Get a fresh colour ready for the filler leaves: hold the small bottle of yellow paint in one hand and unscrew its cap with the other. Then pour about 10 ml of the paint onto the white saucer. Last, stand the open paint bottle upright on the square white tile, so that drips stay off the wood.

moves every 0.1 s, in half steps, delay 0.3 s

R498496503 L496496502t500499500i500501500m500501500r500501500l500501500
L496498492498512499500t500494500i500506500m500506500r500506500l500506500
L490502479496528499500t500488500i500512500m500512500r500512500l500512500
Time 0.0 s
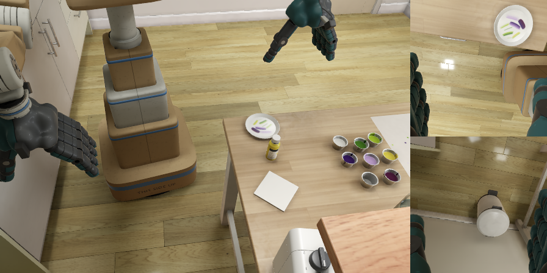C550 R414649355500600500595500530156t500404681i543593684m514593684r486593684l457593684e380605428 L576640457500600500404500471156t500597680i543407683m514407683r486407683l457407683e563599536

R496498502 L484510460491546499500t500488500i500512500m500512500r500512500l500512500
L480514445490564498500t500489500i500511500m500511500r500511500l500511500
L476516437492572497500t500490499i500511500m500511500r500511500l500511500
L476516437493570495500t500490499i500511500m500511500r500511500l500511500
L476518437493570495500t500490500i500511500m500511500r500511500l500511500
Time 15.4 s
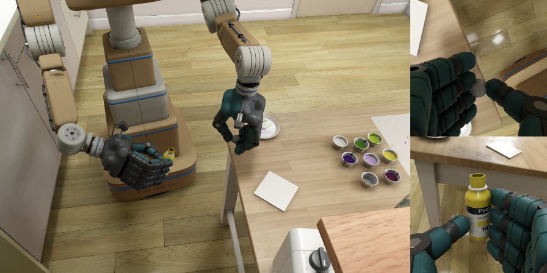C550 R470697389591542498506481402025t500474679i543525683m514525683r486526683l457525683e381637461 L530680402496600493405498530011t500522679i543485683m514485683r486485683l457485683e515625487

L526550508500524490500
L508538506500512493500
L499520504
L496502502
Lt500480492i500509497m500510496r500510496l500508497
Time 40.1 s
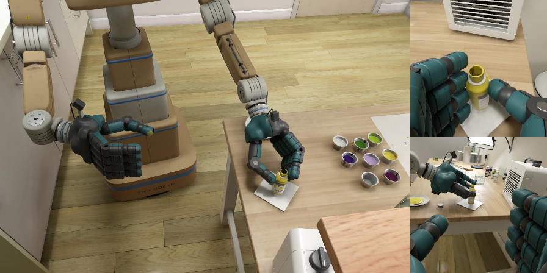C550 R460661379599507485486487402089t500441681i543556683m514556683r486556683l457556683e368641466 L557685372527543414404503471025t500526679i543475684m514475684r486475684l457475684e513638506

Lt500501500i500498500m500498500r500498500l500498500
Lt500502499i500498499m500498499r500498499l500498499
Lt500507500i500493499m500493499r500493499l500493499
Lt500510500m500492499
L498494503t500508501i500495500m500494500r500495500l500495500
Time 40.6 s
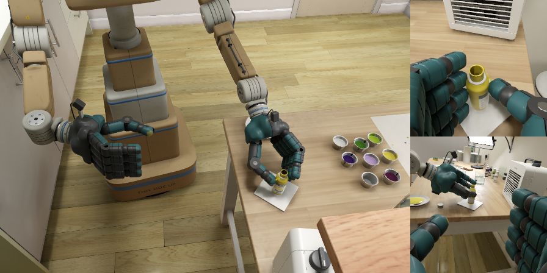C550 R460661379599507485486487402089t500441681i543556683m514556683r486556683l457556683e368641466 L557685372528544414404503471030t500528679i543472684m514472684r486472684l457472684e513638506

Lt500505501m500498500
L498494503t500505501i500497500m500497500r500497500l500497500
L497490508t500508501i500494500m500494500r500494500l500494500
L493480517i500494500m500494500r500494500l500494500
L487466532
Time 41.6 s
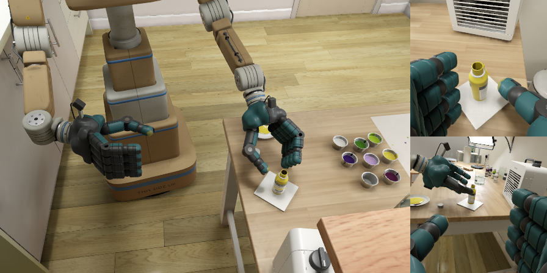C550 R460660379599507485486487402089t500441681i543556683m514556683r486556683l457556683e368641466 L554678380528544415404503471057t500543680i543460683m514460683r486460683l457460683e512641515

L493480517
hold
hold
hold
L497496501
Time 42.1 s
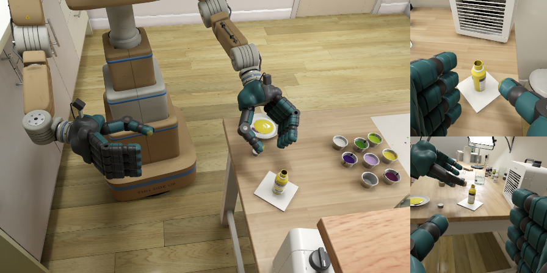C550 R460660379599507485486487402089t500441681i543556683m514556683r486556683l457556683e368641466 L551669389528544415404503471057t500543680i543460683m514460683r486460683l457460683e511644526

hold
hold
hold
hold
hold
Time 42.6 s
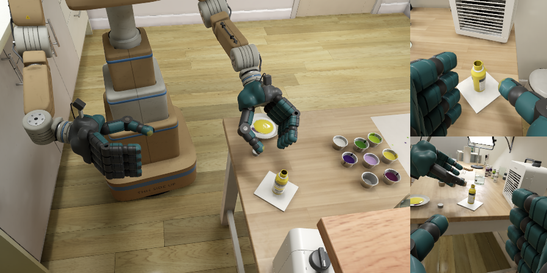C550 R460660379599507485486487402089t500441681i543556683m514556683r486556683l457556683e368641466 L551669389528544414404503471057t500543680i543460683m514460683r486460683l457460683e511644526

hold
hold
hold
hold
hold
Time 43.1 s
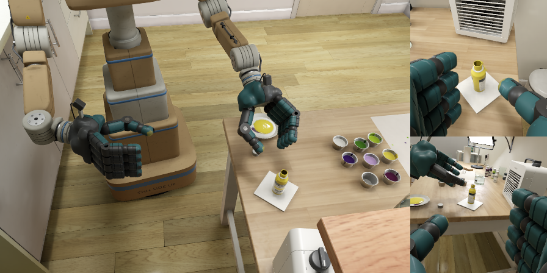C550 R460661379599507485486487402089t500441681i543556683m514556683r486556683l457556683e368641466 L551669389527544414404503471057t500543680i543460683m514460683r486460683l457460683e511644526

hold
hold
hold
hold
hold
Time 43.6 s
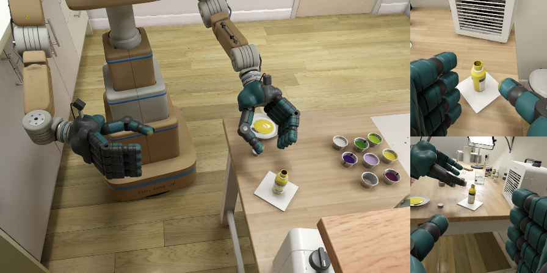C550 R460661379599507485486487402089t500441681i543556683m514556683r486556683l457556683e368641466 L551669389527544414404503471057t500543680i543460683m514460683r486460683l457460683e511644526

hold
hold
hold
hold
hold
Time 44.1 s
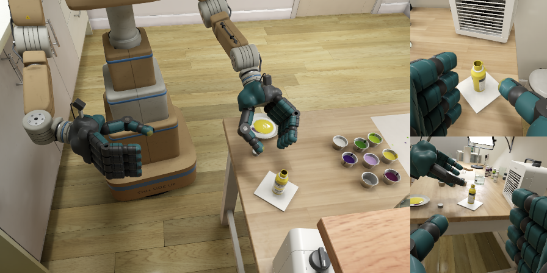C550 R460661379599507485486487402089t500441681i543556683m514556683r486556683l457556683e368641466 L551669389527544414404503471057t500543680i543460683m514460683r486460683l457460683e511644526

done
